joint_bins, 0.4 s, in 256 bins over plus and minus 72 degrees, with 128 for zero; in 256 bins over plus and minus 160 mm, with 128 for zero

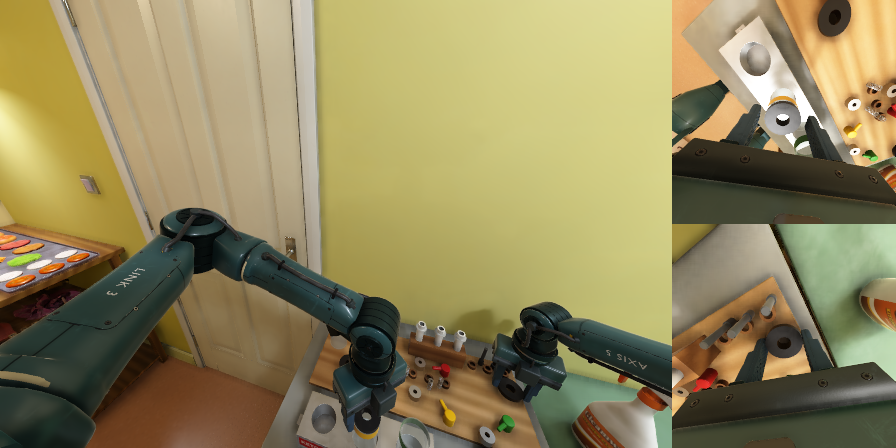R joints 80 38 -104 73 -92 68 -129, 537 -260 29, -1 0 -100, -27 -96 1, 48. L joints 94 23 -108 117 86 -73 139, 345 45 121, 1 0 -100, 71 -71 0, 63. Torso joints 329. Base. Camera 117 28 587, 86 28 -42, 31 -95 0

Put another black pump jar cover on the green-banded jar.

130 129 127 131 128 129 130 99 133 139 128 109 139 126 96 152 127 128 128 128
